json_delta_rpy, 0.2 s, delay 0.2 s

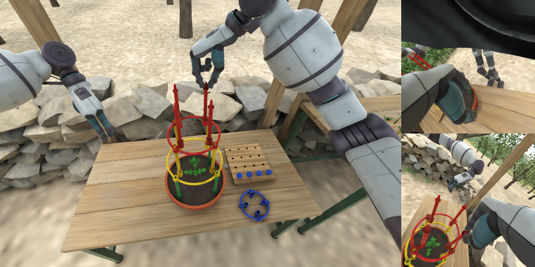R 635 12 639, 0 0 -100, 20 98 0, 0, tips 21 43 153, 24 71 155, 9 56 79. L 546 393 484, -2 -1 -100, 60 80 -2, 56, tips 22 -19 153, 33 -96 154, 9 -96 154. Head 3 46. Camera 136 4 908, 70 4 -72, 5 -100 0

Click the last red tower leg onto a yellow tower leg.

{"right": {"position": {"x": 0.1, "y": 0.0, "z": 0.0}, "grip": 0.07, "thumb": {"thumb_x": -0.1, "thumb_y": -3.4, "thumb_z": 0.0}, "index": {"index_x": -0.6, "index_y": 5.2, "index_z": -0.5}, "middle": {"middle_x": 0.0, "middle_y": 0.0, "middle_z": 3.7}}, "left": {"position": {"x": 0.1, "y": 0.0, "z": 0.0}}}
